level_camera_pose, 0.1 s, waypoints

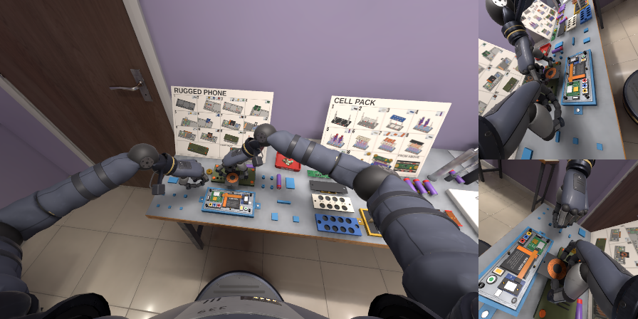R -25 546 368, -1 99 -16, -99 1 12, 29, tips 17 17 107, 16 78 108, 6 45 62, -10 43 56, -22 41 51. L -154 536 324, 1 100 0, -92 0 -39, 0, tips 17 -40 105, 20 -51 107, 6 -43 68, -10 -41 60, -21 -40 55. Base. Head 0 50. Camera 1378, 0 76 65, 100 0 0
R494637342499599484401501512029t500500500i500500500m500500500r500500500l500500500 L462634331501600500408500461000t500500500i500500500m500500500r500500500l500500500 B500500500 E500500

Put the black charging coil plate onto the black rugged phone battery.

R494637328498599484401500513014t500505499i501495499 L461634331500600500408500461000t500499500i500501499 B500500499 E500499
